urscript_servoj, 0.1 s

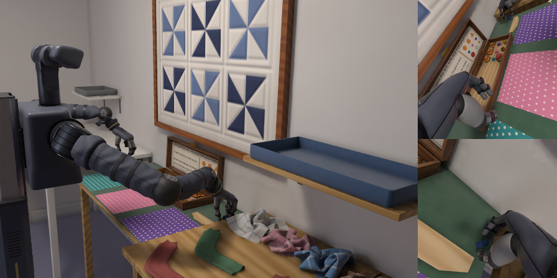R joints 57 46 -72 86 44 -53 43, 633 -246 36, 0 0 -100, 100 10 0, 28, tips 15 25 125, 23 68 125, 6 68 126, -10 41 66, -22 39 59. L joints 45 89 -50 115 101 -50 -24, 445 355 178, 0 0 -100, -72 70 0, 29, tips 14 -25 125, 24 -69 125, 7 -69 125, -10 -40 66, -21 -39 60. Torso joints 631. Base. Camera -215 -1473 705, 52 82 -23, 85 -53 1
servoj([1.0028, 0.7943, -1.2589, 1.5052, 0.7641, -0.9228, 0.7449]) # right
rq_move(180) # right
set_thumb([0.015, 0.025, 0.125]) # right
set_index([0.023, 0.068, 0.125]) # right
set_middle([0.006, 0.068, 0.126]) # right
set_ring([-0.010, 0.041, 0.066]) # right
set_little([-0.022, 0.039, 0.059]) # right
servoj([0.7789, 1.5591, -0.8806, 2.0091, 1.7704, -0.8726, -0.4214]) # left
rq_move(177) # left
set_thumb([0.014, -0.025, 0.125]) # left
set_index([0.024, -0.069, 0.125]) # left
set_middle([0.007, -0.069, 0.125]) # left
set_ring([-0.010, -0.040, 0.066]) # left
set_little([-0.021, -0.039, 0.060]) # left
set_torso([0.631])
set_base([0.000, 0.000, 0.0000])

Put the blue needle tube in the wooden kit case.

servoj([0.9929, 0.7889, -1.2602, 1.4948, 0.7543, -0.9109, 0.7474]) # right
set_index([0.024, 0.068, 0.125]) # right
set_middle([0.006, 0.069, 0.126]) # right
set_little([-0.021, 0.039, 0.059]) # right
set_thumb([0.015, -0.025, 0.125]) # left
set_base([0.000, 0.000, -0.0002])
